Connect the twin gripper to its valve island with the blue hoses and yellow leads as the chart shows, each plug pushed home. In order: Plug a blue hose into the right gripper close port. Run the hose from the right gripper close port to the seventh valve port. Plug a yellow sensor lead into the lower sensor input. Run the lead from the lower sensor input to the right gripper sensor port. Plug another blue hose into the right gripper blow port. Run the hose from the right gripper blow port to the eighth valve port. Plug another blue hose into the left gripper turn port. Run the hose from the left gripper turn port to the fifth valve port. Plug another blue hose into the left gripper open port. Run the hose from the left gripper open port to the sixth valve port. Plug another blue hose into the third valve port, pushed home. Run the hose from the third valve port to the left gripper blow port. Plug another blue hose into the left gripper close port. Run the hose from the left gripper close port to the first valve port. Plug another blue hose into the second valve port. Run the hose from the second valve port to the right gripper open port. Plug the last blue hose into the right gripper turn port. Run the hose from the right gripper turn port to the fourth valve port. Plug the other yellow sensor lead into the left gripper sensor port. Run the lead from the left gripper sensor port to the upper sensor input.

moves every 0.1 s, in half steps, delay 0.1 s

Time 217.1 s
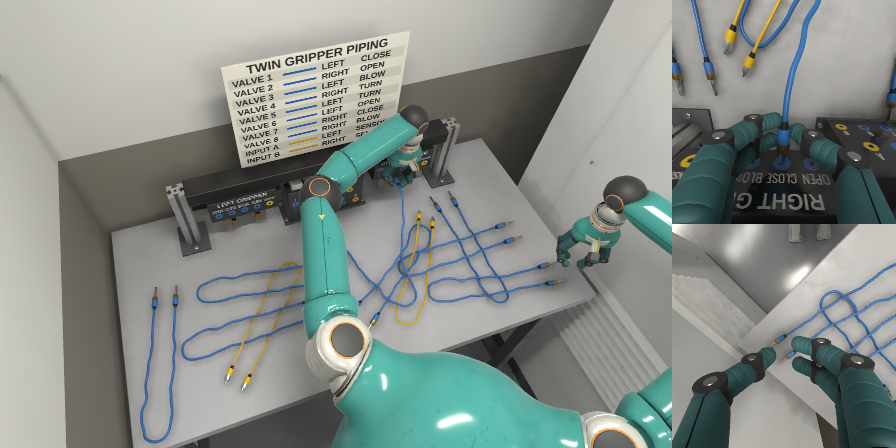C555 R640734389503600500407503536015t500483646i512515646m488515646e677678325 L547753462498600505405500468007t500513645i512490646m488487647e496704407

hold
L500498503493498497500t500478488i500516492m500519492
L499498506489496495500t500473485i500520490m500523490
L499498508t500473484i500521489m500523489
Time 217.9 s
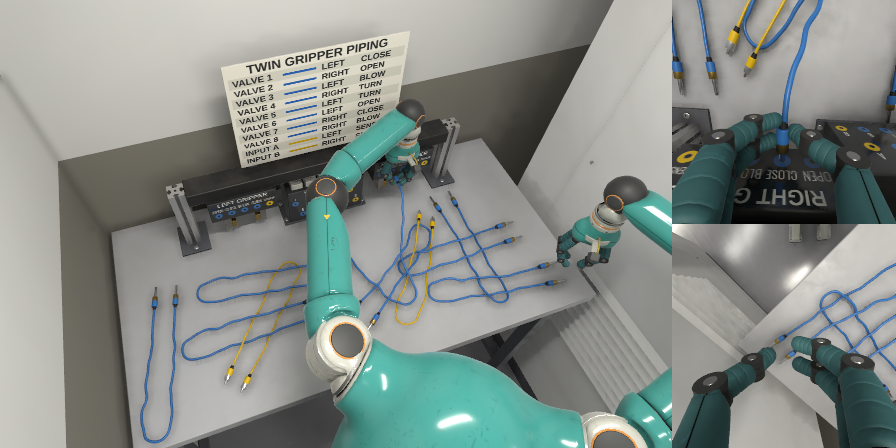C555 R640734389503600500407503536015t500483646i512515646m488515646e677678325 L547753464500600499406500467005t500512645i512490646m488487647e500705408

L493500517
L491500519
L491502521
L492502520
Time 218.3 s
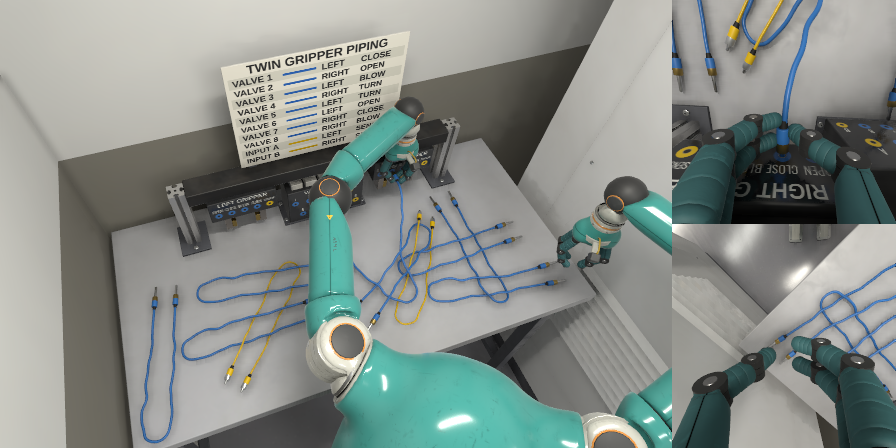C555 R640734389503600500407503536015t500483646i512515646m488515646e677678325 L546753465501600499406500467005t500512645i512490646m488487647e501705408

L491500519
hold
hold
hold
L498500504
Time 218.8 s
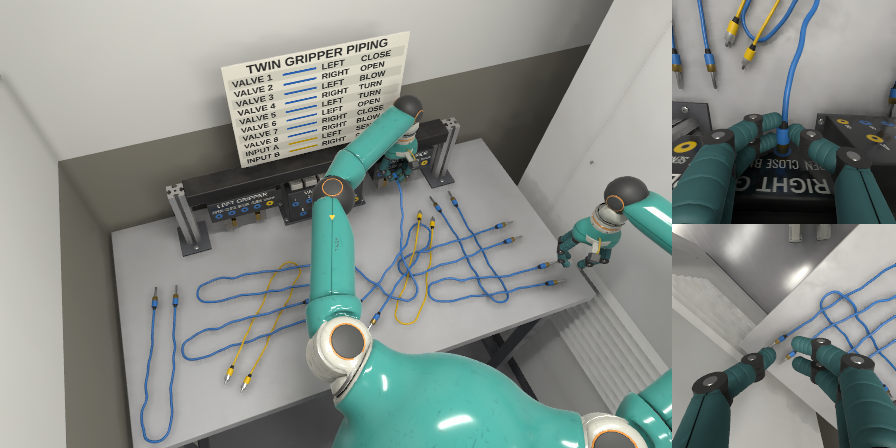C555 R640734389503600500407502536015t500483646i512515646m488515646e677678325 L546753467500600499406500467005t500512645i512490646m488487647e502705408

L500500497t500477487i500517491m500519491
L500500497t500489495i500507496m500509496
Lt500502500i500497500m500500499
L500498497t500505501i500495501m500498500
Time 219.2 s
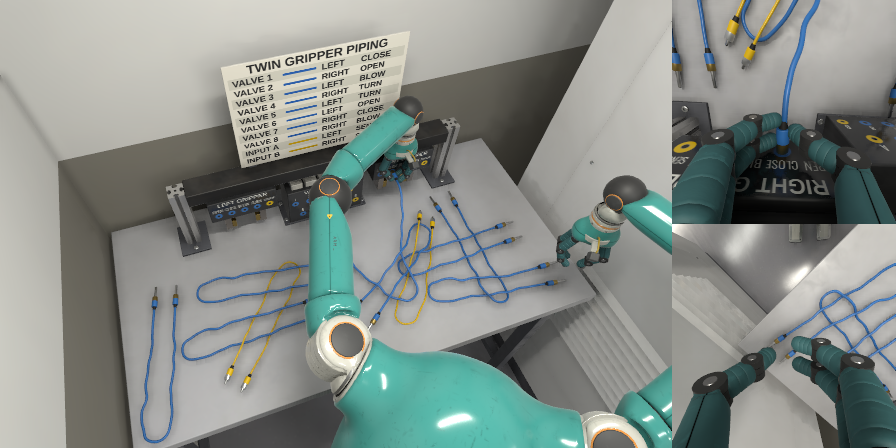C555 R640734389503600500407503536015t500483646i512515646m488515646e677678325 L546753466500600500406500466006t500512645i512490646m488487647e501705408

L502494496t500505501i500495501m500498500
L507484483t500504500i500496500e488484496
L507474468t500501500i500499500
L490464455500498500500
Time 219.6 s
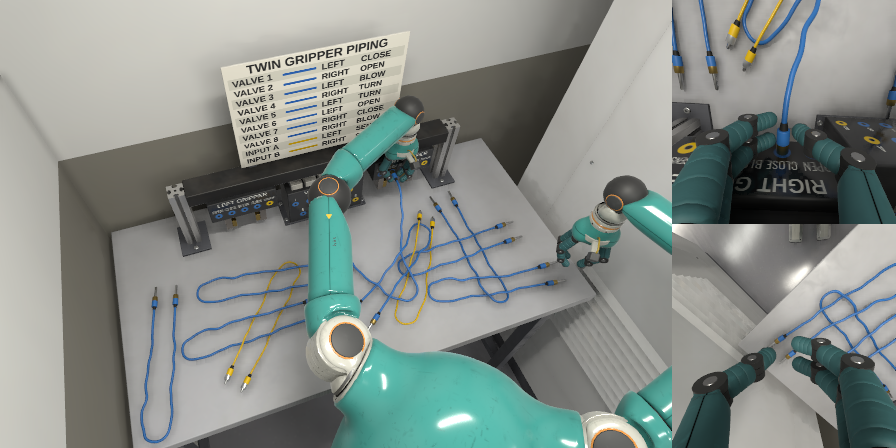C555 R640734389503600500407503536015t500483646i512515646m488515646e677679325 L547751465500600500406500466015t500517646i512485647m488484647e500703408

L469458449500496500500
L438474441500492500500
L418498436499488498500
L409522437499488498500
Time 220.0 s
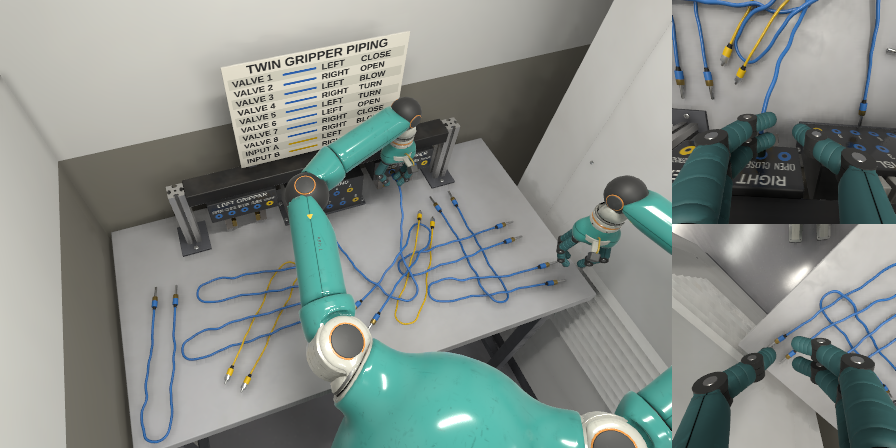C555 R640734389502600500407502536015t500483646i512515646m488515646e677679325 L540744454500600501407500463015t500517646i512485647m488484647e485700405

L408536440497488500500e394498450
L406546454498488501500
L405550470498488501500
L412566484497488500500
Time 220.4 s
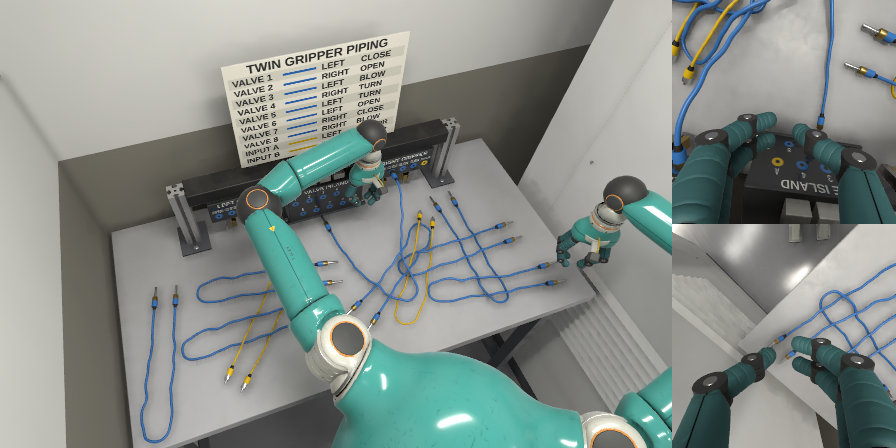C555 R640734389502600500407502536015t500483646i512515646m488515646e677679325 L520751441500600501411501455015t500517646i512485647m488484647e462700395

L425580494497490500500t500504500i500496500m500496500
L441582500500494500500t500505500i500494500m500495500
L456572504500496500500i500495500
L473554510
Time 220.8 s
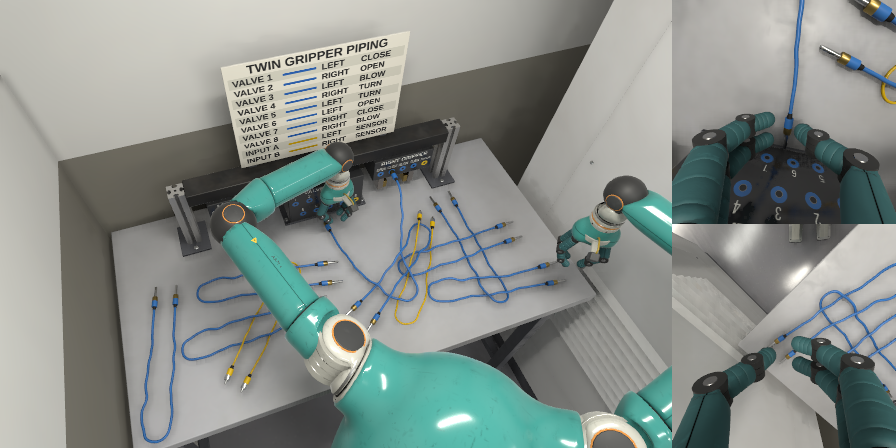C555 R640734389503600500407502536015t500483646i512515646m488515646e677679325 L504767439500600500414500448021t500520646i512482647m488481647e451702387

L482540516
L491520511
hold
L500500500
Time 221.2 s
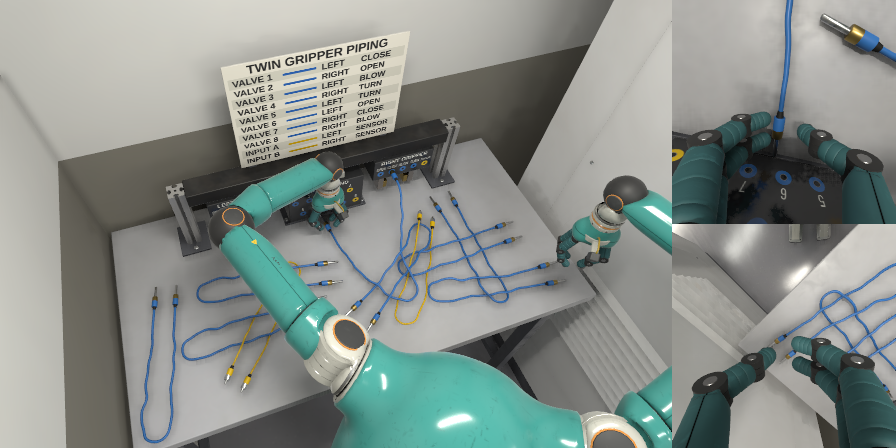C555 R640734389503600500407503536015t500483646i512515646m488515646e677679325 L499776442500600500415500448025t500522646i512479647m488479647e451705387

hold
L500502500500502500500t500499500i500501500m500501500
L504508502500510500500t500496499i500504499m500503499
L508518501501516502500t500497500i500503500m500503500
L506522501501512502500t500495499i500504499m500504499
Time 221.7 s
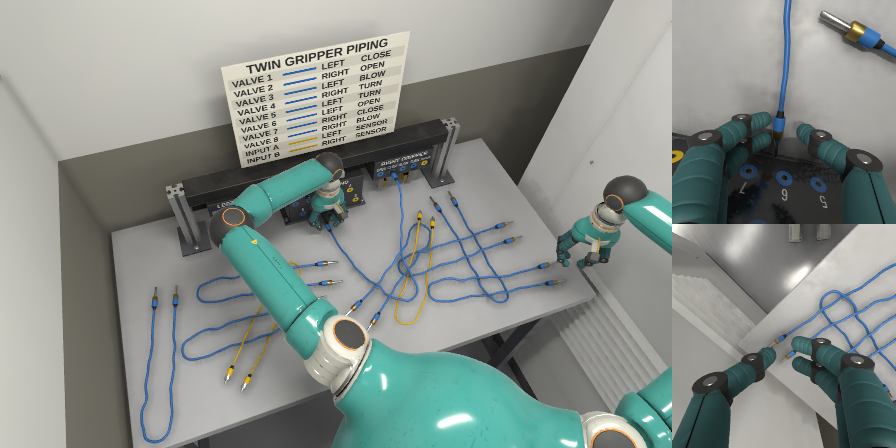C555 R640734389503600500407503536015t500483646i512515646m488515646e677679325 L499776442500600500413500450023t500521645i512480647m488480647e451705387

L503522500500506500500t500501500i500500501m500499500
L500520500t500501500i500499500m500500501
L500518500i500499500m500499500e501498502
L500512500
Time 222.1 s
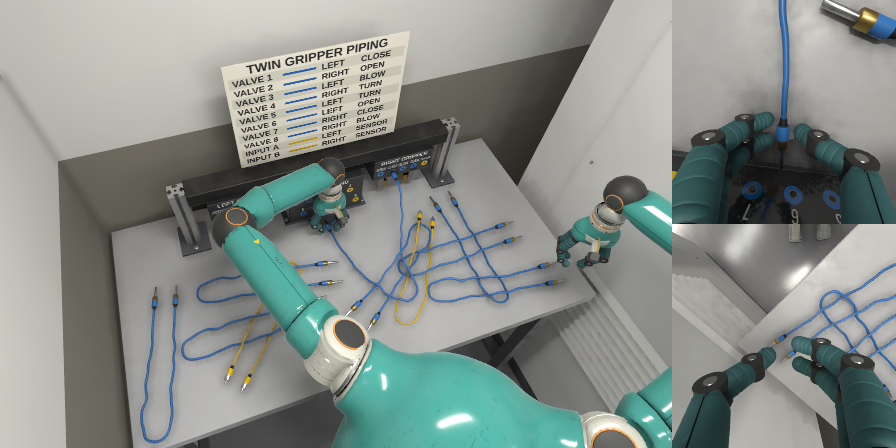C555 R640734389503600500407503536015t500483646i512515646m488515646e677679325 L500781442500600500410500456020t500519645i512482647m488482647e452707388

hold
Lt500497501i500503501m500503501
Lt500496501i500504501m500504501
Lm500504500
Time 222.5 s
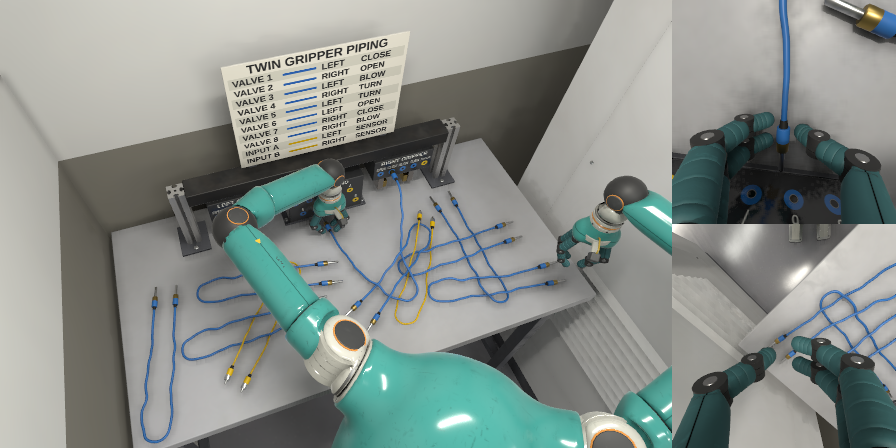C555 R640734389503600500407502536015t500483646i512515646m488515646e677679325 L500782442500600500410500455019t500519645i512483646m488482646e452707388

Lt500494500i500506500m500506500
Lt500494500i500506500m500506500
Lt500494500i500506500m500505500
Lt500499500i500506500m500500499
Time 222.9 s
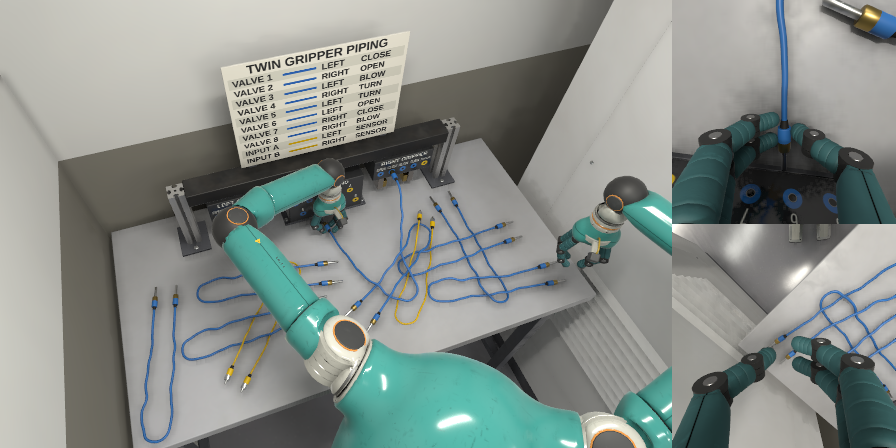C555 R640734389503600500407503536015t500483646i512515646m488515646e677679325 L500781442500600500411500455009t500515646i512488647m488487647e452707388

Lt500495498i500503498m500504498
Lt500490496i500507497m500508497
Lt500485494i500509496m500512496
Lt500484494i500511496m500512496
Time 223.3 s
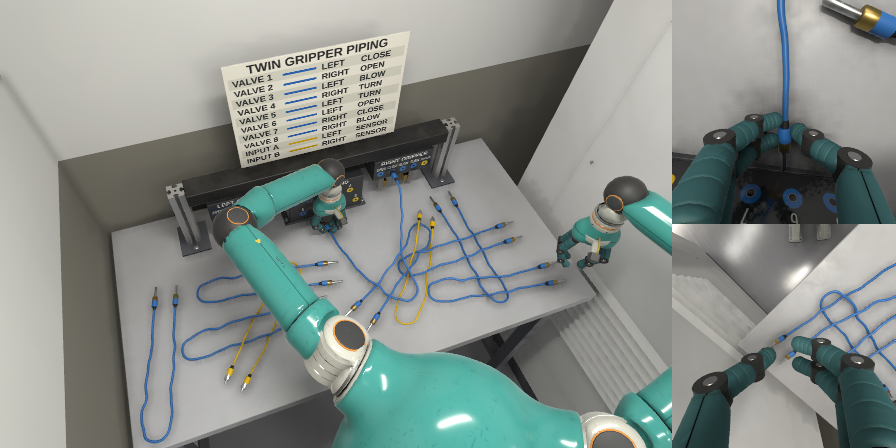C555 R640734389503600500407503536015t500483646i512515646m488515646e677679325 L500781442500600500411500455007t500514646i512491647m488488647e452707388

Lt500483493i500512495m500513495
L503506500t500482492m500514494
L501504502i500512494
hold
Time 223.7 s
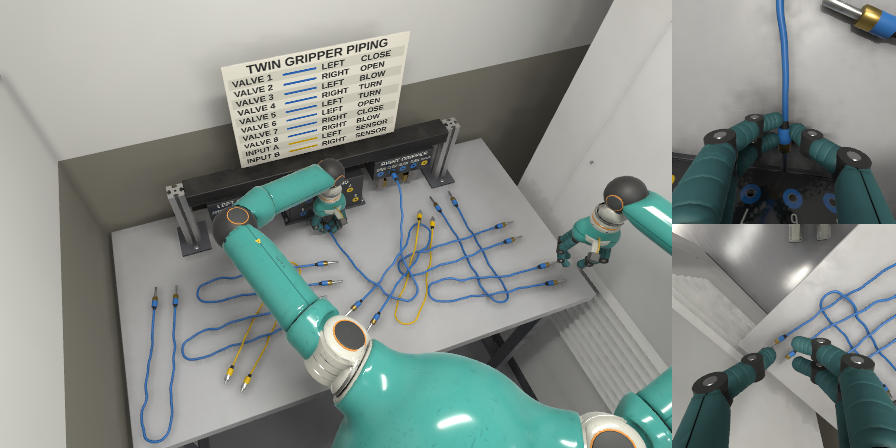C555 R640734389503600500407503536015t500483646i512515646m488515646e677679325 L500781442500600500411500455006t500513646i512491647m488489647e452707388

hold
L504496495
L507488490
L508482487
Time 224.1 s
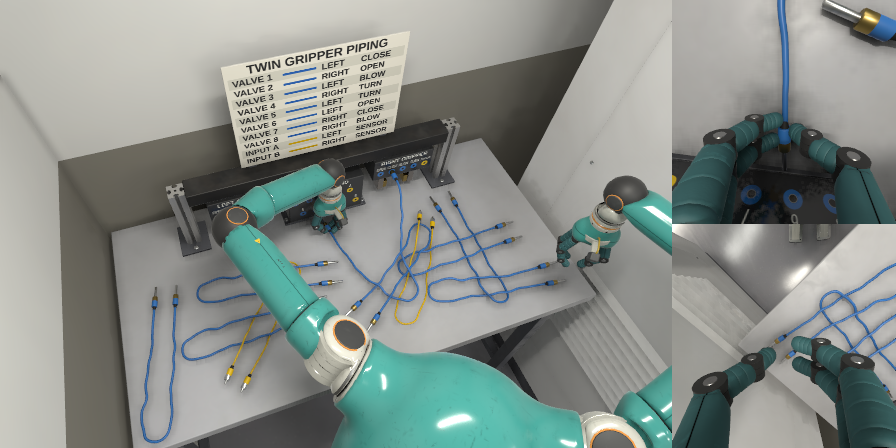C555 R640734389503600500407503536015t500483646i512515646m488515646e677679325 L501781441500600500410500456006t500513646i512491646m488489647e452707388

L506482488
L503488493
hold
hold
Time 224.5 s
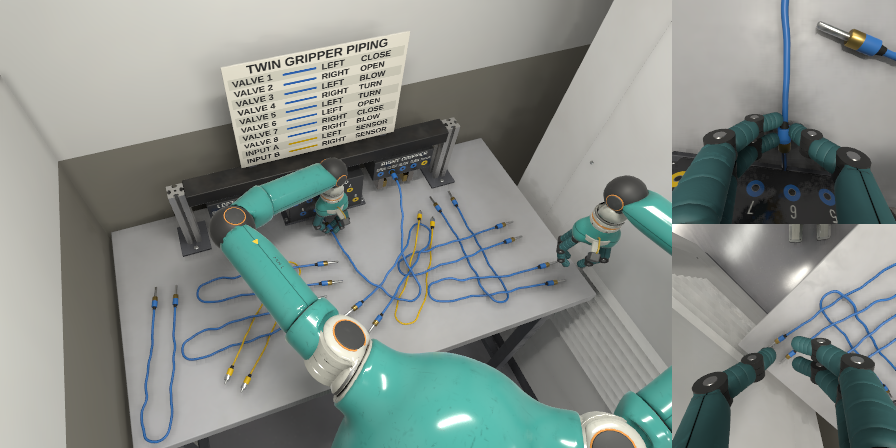C555 R640734389503600500407503536015t500483646i512515646m488515646e677679325 L502778439500600500410500455006t500513646i512491646m488489647e451705387

hold
L505488489t500484493i500512495m500513495
L512476479500502500500t500485493i500511495m500512495
L520470483500516500500t500486494i500510496
L524474495500528500500m500511496
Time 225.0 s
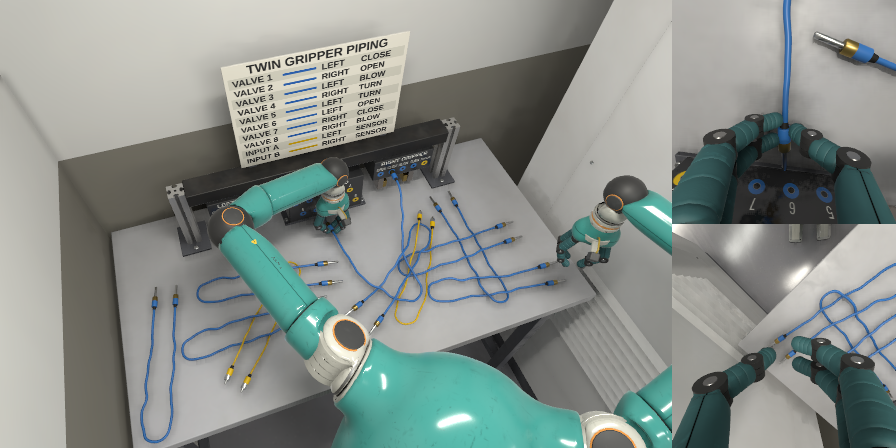C555 R640734389503600500407503536015t500483646i512515646m488515646e677679325 L503775437500600500410500456006t500513646i512491647m488489647e450704386

L520490511500520500500
L514506520498508501500t500487495i500509496
L507508517
hold
